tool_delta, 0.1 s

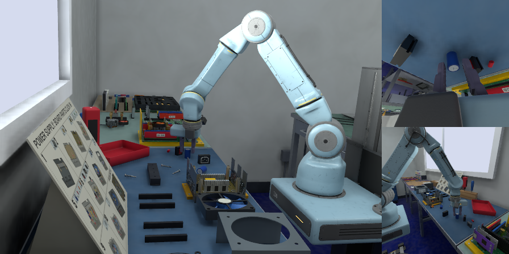R 23 376 1337, 3 99 15, -97 -1 23, 30. Base. Camera 411, 1 21 98, 100 -6 0

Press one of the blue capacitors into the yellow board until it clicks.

R499500500502514502500 B500500500
